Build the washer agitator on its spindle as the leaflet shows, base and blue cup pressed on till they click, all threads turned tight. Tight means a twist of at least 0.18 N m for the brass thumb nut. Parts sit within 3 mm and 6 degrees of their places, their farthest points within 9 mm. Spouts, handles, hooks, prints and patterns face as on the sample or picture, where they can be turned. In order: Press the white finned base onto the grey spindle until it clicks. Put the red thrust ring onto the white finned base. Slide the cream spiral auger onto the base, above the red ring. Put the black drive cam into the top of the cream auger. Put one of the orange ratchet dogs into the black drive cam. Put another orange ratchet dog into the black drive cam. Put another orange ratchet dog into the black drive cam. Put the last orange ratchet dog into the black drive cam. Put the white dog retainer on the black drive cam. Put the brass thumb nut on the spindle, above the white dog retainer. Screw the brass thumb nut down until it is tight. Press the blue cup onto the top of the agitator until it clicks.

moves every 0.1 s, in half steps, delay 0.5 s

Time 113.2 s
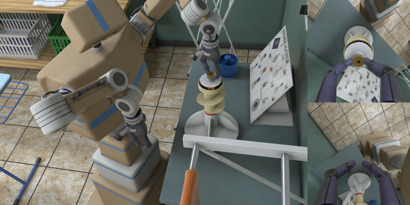C546 R457743435500600500430500571014t500485646i500515647e411661406 L526736511500600500456500590022t500519645i500480646e505657564

L496498505502616499500
L496498505502616499500e500502493
L497498506500616500500e503504494
L497498506501618502500
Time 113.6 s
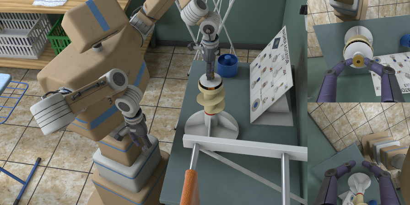C546 R457743435500600500430500571014t500485646i500515647e411661406 L527736511501600500538500592022t500519645i500480646e504657564

L497498506500618500500e504504495
L497498506500616500500
L500498507500616500500e504504495
L500498507502618499500
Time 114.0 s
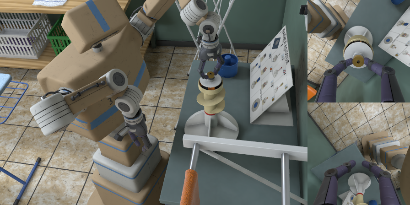C546 R457743435500600500430500571014t500485646i500515647e411661406 L526736511501600500594499534022t500519646i500480646e504657564

L500498507502614499500e504504495
L500498507500616500500
L501498506500616500500e503504498
L501498506500616500500e502504496
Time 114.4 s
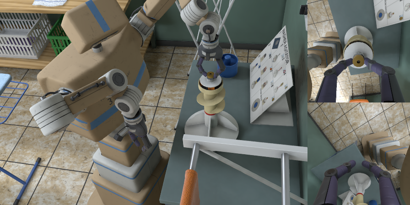C546 R457743435500600500430500571014t500485646i500515647e411661406 L526736511500600499589500454022t500519646i500480646e504657564

L501498506500618500500
L500498504500618500500e503502498
L502498503499616498500
L502498503500616500500e505504497
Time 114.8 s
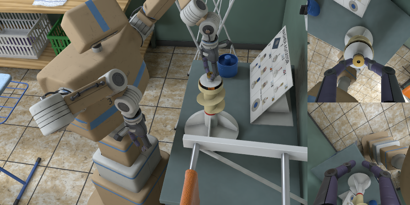C546 R457743435500600500430500571014t500485646i500515647e411661406 L526736511500600500524500403022t500519646i500481646e504657564

L500498504500618500500
L501498502500606500500t500483493i500524490
L501498502499564498500t500494498i500509497
L499498503499514498500t500501500i500499500
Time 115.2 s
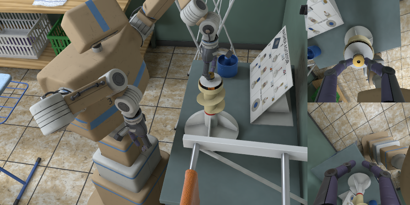C546 R457743435500600500430500571014t500485646i500515647e411661406 L526736511500600500444500417022t500519646i500480646e504657564

L499498503500458500500t500503500i500497500
L498498501500416500500t500504500i500496500
L498498501500392500500
L498498501500386500500
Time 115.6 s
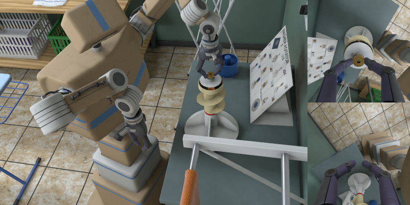C546 R457743435500600500430500571014t500485646i500515647e411661406 L526736511500600500401500483022t500519646i500480646e503656564

L498498501500382500500t500501500
L497498502500382500500t500501500i500499500e505506497
L498498504500384500500t500501500
L497496502500384500500t500501500e498500497
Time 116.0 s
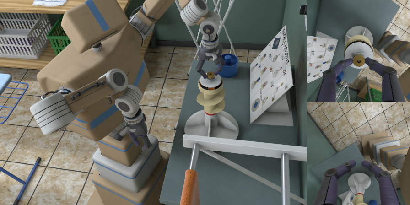C546 R457743435500600500430500571014t500485646i500515647e411661406 L526736511500600500407500464029t500524646i500478646e504657564

L498498501500384500500
L498498501500382500500e497498495
L498498501500382500500e495496496
L497496502500384500500
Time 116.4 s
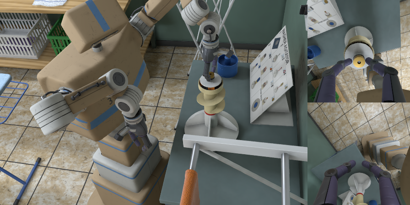C546 R457743435500600500430500571014t500485646i500515647e411661406 L526736511500600500464500407033t500525646i500476646e507660564

L497498502500382500500e500502496
L499498503500384500500
L498498504500384500500e499500494
L497498502500382500500e500500496
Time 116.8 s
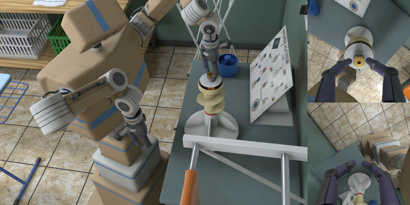C546 R457743435500600500430500571014t500485646i500515647e411661406 L526736511500600500545500411034t500526646i500475646e507660564

L497498502500382500500e497496495
L498498501500384500500
L498498501500382500500e500502496
L498498501500382500500
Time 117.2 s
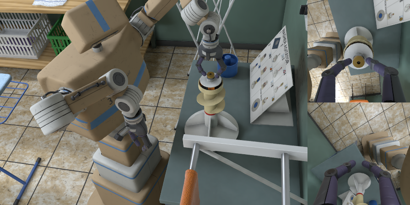C546 R457743435500600500430500571014t500485646i500515647e411661406 L526736511500600500596500473034t500526646i500475646e507660564

L497498502500384500500e498500497
L498498504500384500500e499498498
L498498504500382500500e496498498
L498498501500384500500
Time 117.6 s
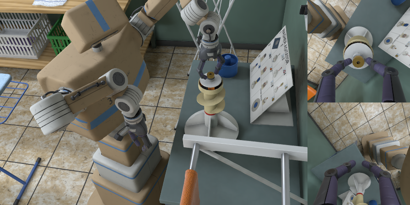C546 R457743435500600500430500571014t500485646i500515647e411661406 L526736511500600500585500553034t500526646i500475646e507660564

L498498501499384498500e501502497
L498498501499384498500t500495500i500504500
L497496502500384500500e503502498
L499498503498388501500t500495500e502502496
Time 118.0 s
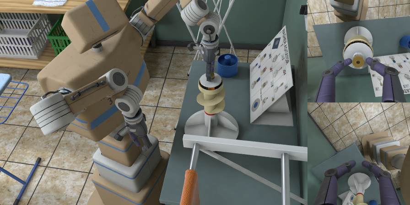C546 R457743435500600500430500571014t500485646i500515647e411661406 L526736511500600500517500599034t500526646i500475646e507659564

L499498503500428500500t500495500i500500501
L497498502500470500500t500496499i500505499
Lt500487495i500518494
Lt500480491i500529487
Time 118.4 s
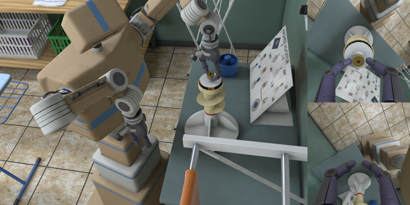C546 R457743435500600500430500571014t500485646i500515647e411661406 L526736511501600500439500579033t500525646i500476646e507660564

L499498498499510498500t500478490i500531485
L497496499499548498500t500477490i500531485
L497496499500590500500
L496496498500614500500e484486496
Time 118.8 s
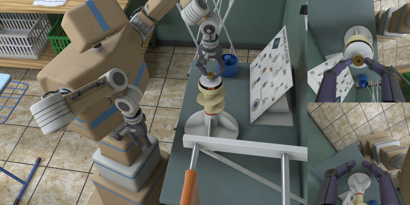C546 R457743435500600500430500571014t500485646i500515647e411661406 L526736512500600500407500537026t500521646i500478647e507660564

L496496498500620500500
L495496499500620500500
L493496500500620500500e497498495
L493496500500618500500
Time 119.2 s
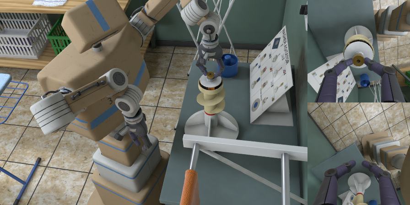C546 R457743435500600500430500571014t500485646i500515647e411661406 L526736512501600500412500547021t500519645i500481646e507660564

L492496502501620502500e504504495
L490496503501622502500e503504494
L491496505501618502500e501504495
L491496505500618500500e497500495
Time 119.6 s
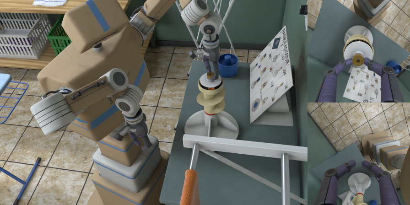C546 R458743435500600500430500571014t500485646i500515647e411661406 L527736511501600500474500597021t500518645i500481646e504657564

L492496507502620499500e501502495
L493496509502622499500e501502495
L494496510503620501500e501502495
L497496511501618502500e499498494
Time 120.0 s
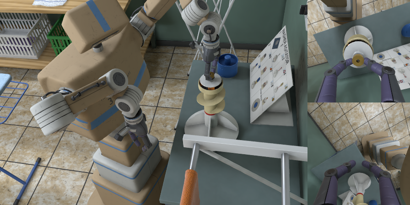C546 R458743435500600500430500571014t500485646i500515647e411661406 L527736511500600500555500584021t500518645i500480646e504657564

L497496511500618500500e500500496
L498496513500620500500e501502497
L500496512502618499500e499502494
L502496511502618499500e500502493
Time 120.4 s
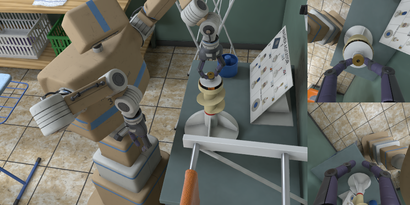C546 R457743435500600500430500571014t500485646i500515647e410661406 L527736510501600500599499515021t500519646i500480646e504657564

L503496510502620499500e499498494
L505496509500618500500e500500496
L505496509499620498500e498498497
L506496506499618498500e500502496
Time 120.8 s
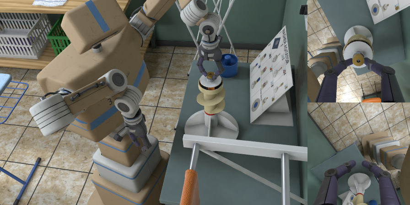C546 R457743435500600500430500571014t500485646i500515647e411661406 L526736510500600499577500437021t500519646i500481646e504657564

L505496504499620498500e501502495
L506496503499618498500
L505496501499618498500
L504496500501618497500
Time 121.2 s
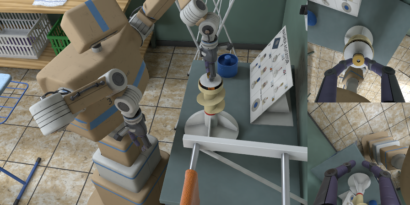C546 R457743435500600500430500571014t500485646i500515647e411661406 L525736511500600500505500400021t500519646i500481646e504657564

L503494498499610498500t500483493i500523490
L502494499500570500500t500494498i500508497
L501496497500516500500t500501500i500499500
L501496497499460498500t500503500i500497500
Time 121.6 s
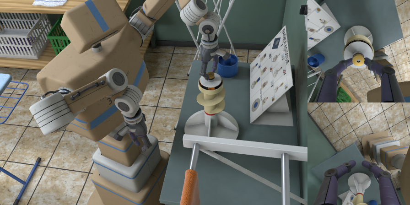C546 R457743435500600500430500571014t500485646i500515647e411661406 L525736511500600500429499430021t500519646i500481646e504657564

L499496498499418498500t500504500i500495500
L498496501499394498500t500504499i500494500
L497498502500384500500i500496500
L498498504500380500500t500502500
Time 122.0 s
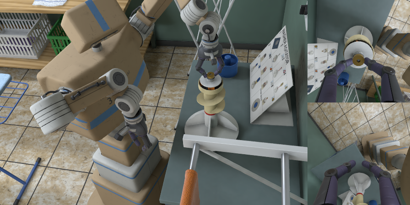C546 R457743435500600500430500571014t500485646i500515647e411661406 L526736512500600500400500491022t500520646i500481646e501655563

L498498504500382500500
L498496501500384500500e511510496
L498498501500384500500
L497498502500382500500e499500494
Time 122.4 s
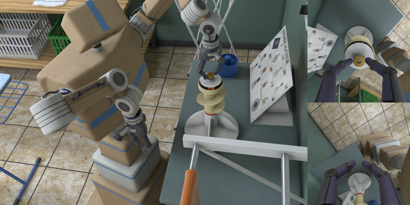C546 R457743435500600500430500571014t500485646i500515647e411661406 L526736511500600500415500447032t500525646i500476646e503657564

L497498502500382500500
L497496502500382500500e496498493
L498498501500382500500
L498498501500384500500e499498494
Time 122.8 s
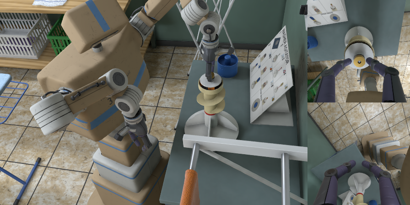C546 R457743435500600500430500571014t500485646i500515647e411661406 L526736511500600500483500401036t500527646i500474646e507659564

L498498501500384500500e498498497
L498498504500382500500e495498496
L497498502500384500500
L497498502500384500500e501502495
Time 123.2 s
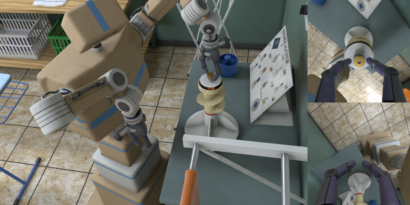C546 R457743435500600500430500571014t500485646i500515647e411661406 L526736511500600500562500422036t500527646i500474646e507660564

L498498501500382500500e501500495
L499498503500384500500e500498496
L498498501500382500500e498500497
L497498502500384500500e501502497
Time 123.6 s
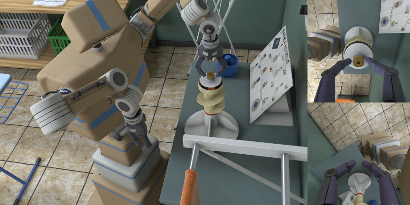C546 R457743435500600500430500571014t500485646i500515647e411661406 L526736511500600500600500494036t500527646i500474646e507659564

L497498502500382500500e501502497
L499498503500384500500e503504498
L498498501500384500500e501502497
L498498501499382498500e502502499
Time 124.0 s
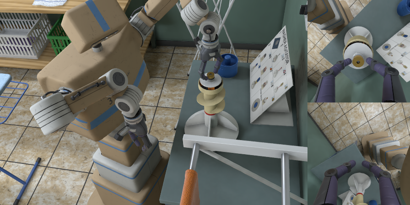C546 R457743435500600500430500571014t500485646i500515647e411661406 L526736511500600500571500570036t500527646i500474646e507659564

L497498502499384498500t500495500i500504500e503504498
L497498502498384501500
L499498503498390501500t500495500e507508496
L499498503500428500500t500495500i500504500
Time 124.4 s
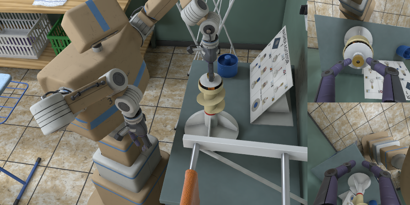C546 R457743435500600500430500571014t500485646i500515647e411661406 L526736511500600500496500600036t500527646i500474646e507660564

Lt500499500i500504501
Lt500501500
L498498501500500500500t500495498i500506498
L498498501500508500500t500485495i500518493
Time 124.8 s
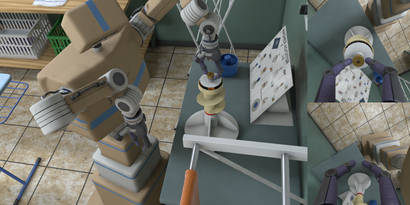C546 R457743435500600500430500571014t500485646i500515647e411661406 L526736511500600500423500564030t500523646i500477646e508660564

L497498502500546500500t500478491i500529486
L497496502500588500500t500477490i500530485
L498496501500612500500t500477490i500532484e482484497
L498496501500618500500
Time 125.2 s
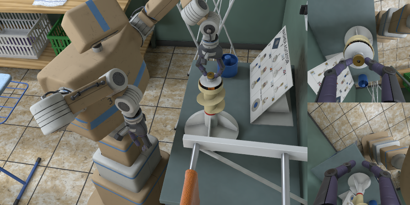C546 R457743435500600500430500571014t500485646i500515647e411661406 L526736511500600500407500537026t500522646i500479647e508661564

L497496502500618500500
L497496502500616500500e495496496
L497496502500618500500e502502496
L497496502500618500500
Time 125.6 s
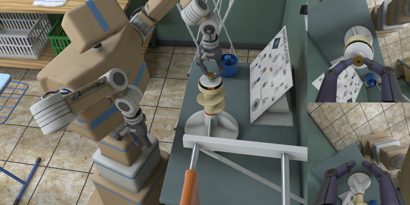C546 R457743435500600500430500571014t500485646i500515647e411661406 L526736511500600500423500563021t500519646i500481646e507660564

L495496503500616500500e500502496
L495496503500618500500
L496496505500618500500e502502496
L496496505500618500500e504504495
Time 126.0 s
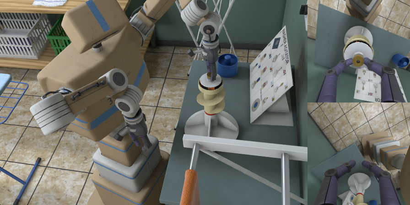C546 R457743435500600500430500571014t500485646i500515647e411661406 L527736511500600500495500600021t500518646i500480646e504657564

L496496505502616499500
L497496506502616499500e500502493
L497496506500616500500
L497496506500616500500e505504497
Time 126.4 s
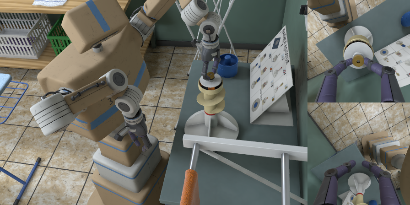C546 R457743435500600500430500571014t500485646i500515647e411661406 L527736511500600500571500571021t500518646i500480646e504657564

L498496508500618500500
L500496507500618500500e503504494
L500496507502618499500
L500496507502616499500e501502495
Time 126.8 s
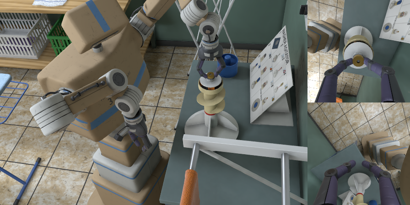C546 R457743435500600500430500571014t500485646i500515647e411661406 L526736511501600500600499494021t500519646i500481646e504657564

L501496506500618500500e504502495
L501496506500616500500
L501496506500618500500e502502496
L500496504500618500500
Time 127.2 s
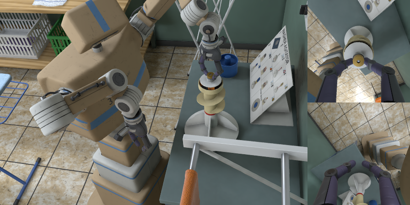C546 R457743435500600500430500571014t500485646i500515647e411661406 L526736511500600500562500422021t500519646i500481646e504657564

L502496503500618500500e503504498
L502494503499616498500
L502496503500616500500
L501496502500606500500t500482493i500524490
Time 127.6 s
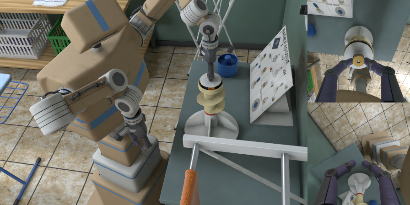C546 R457743435500600500430500571014t500485646i500515647e411661406 L526736511500600500485500401021t500519646i500481646e504657564

L501494502500566500500t500494498i500509497
L499494503499516498500t500501500i500499500
L498496501499460498500t500503500i500497500
L498496501500420500500t500504500i500495500
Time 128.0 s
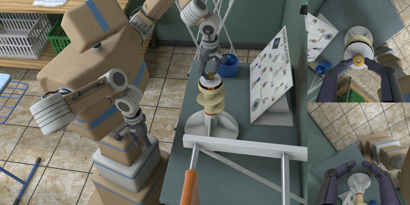C546 R457743435500600500430500571014t500485646i500515647e411661406 L526736511500600500416500446021t500519646i500481646e504657564

L499498503500396500500t500505500i500494500
L499498503500392500500i500496500
L497498502500392500500i500498500
L497498502500390500500
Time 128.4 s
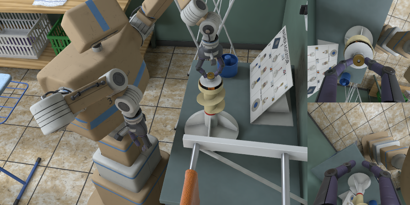C546 R457743435500600500430500571014t500485646i500515647e411661406 L526736511500600500400500491024t500521646i500480647e502655563

L498498501500388500500e507508496
L498498501500390500500
L497498502500390500500e497500495
L497498502500390500500
